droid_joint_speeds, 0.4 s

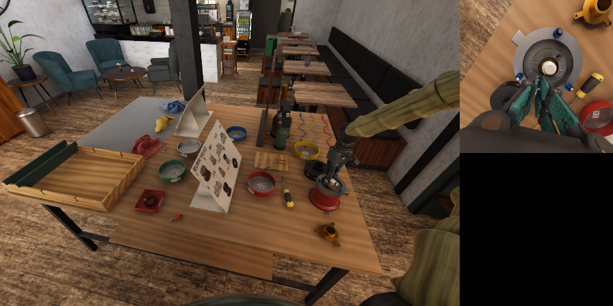R joints 142 50 -11 97 -49 -38 1, 620 -667 151, 0 0 -100, 5 100 0, 8. Torso joints 759. Base. Head -16 40. Camera 132 -25 817, 74 -21 -64, -27 -96 0

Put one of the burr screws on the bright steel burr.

[-0.02, 0.01, 0.02, -0.01, -0.02, 0.01, 0.01, 1.00, 0.000, 0.000, 0.000, 0.000, 0.00, 0.00]
